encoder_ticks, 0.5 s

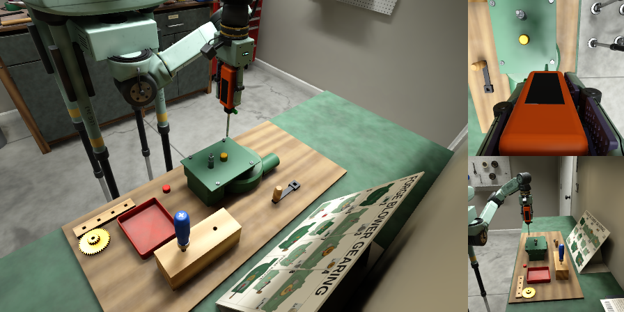R joints -81 113 52 110 53 114 47, 552 111 275, 1 0 -100, -100 4 -1, 41. Torso joints 615. Camera 994 -318 623, -51 54 -68, 67 74 8
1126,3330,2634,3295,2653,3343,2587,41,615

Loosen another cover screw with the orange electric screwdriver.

1264,3371,2761,3114,2734,3322,2672,32,615
